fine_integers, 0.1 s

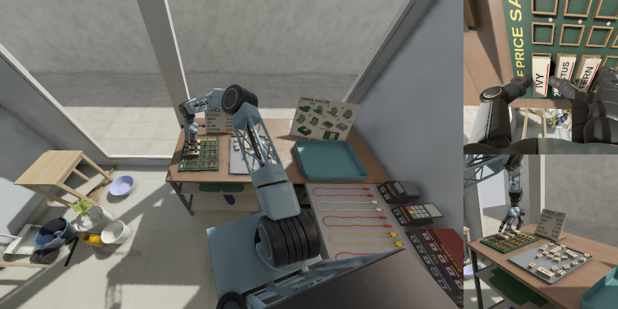R 883 222 57, -2 5 -100, -97 25 3, 29, tips 0 -28 176, 30 112 167, 0 25 178, -30 113 166. Camera 13 182 908, 60 -18 -78, -29 -96 0
88285,22226,5667,-19065,24760,820,2890,0,-2758,17553,3034,11212,16701,0,2463,17805,-3034,11251,16634

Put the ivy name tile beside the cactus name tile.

88202,22271,5442,-19040,24732,857,1409,0,-2557,17488,3034,11204,16709,0,2128,17711,-3034,11243,16642
